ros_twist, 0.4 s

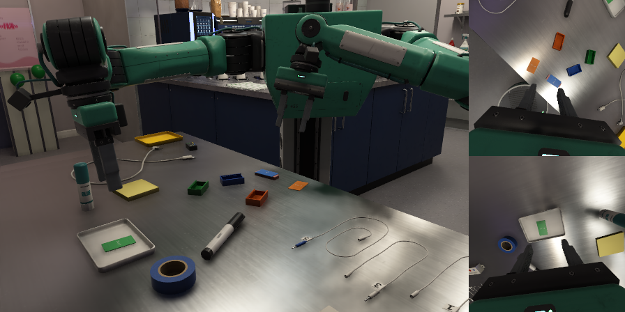R 672 -449 113, 3 11 -99, -84 -53 -8, 60. L 397 -122 128, 23 -25 -94, -27 -94 19, 43. Camera 1216 -230 318, -95 -3 -30, -2 100 -4

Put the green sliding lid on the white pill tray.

right_twist: {linear: {x: -0.016, y: 0.006, z: 0.025}, angular: {x: -0.06, y: -0.08, z: -0.02}}
right_gripper: {position: 0.060}
left_twist: {linear: {x: 0.001, y: 0.000, z: 0.000}, angular: {x: 0.00, y: 0.00, z: 0.00}}
left_gripper: {position: 0.043}
